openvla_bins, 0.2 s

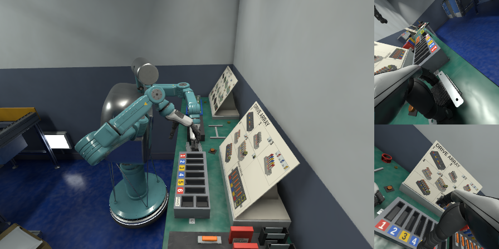R -12 57 798, 3 86 52, 98 7 -18, 96, tips 15 -12 123, 21 106 124, 4 106 125. L 39 134 1101, 3 86 51, -9 -51 86, 72, tips 16 -3 124, 24 -90 126, 6 -90 125. Base. Camera 701, -3 -86 -52

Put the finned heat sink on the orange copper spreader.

128 128 128 128 128 128 255 128 128 128 128 128 128 128 128 128 128 128 128 128 128 128 188 128 126 128 128 130 128 128 130 128 128 128 128
